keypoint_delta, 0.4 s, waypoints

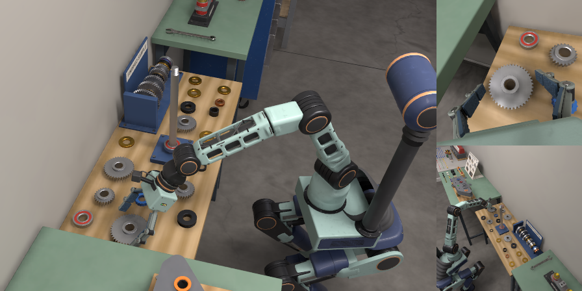R -156 1106 824, -55 81 -21, -36 -1 93, 125. Base. Camera 1136, 6 68 73, 100 -9 0

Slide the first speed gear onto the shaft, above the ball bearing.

R500510502503498498501501497 B500500500
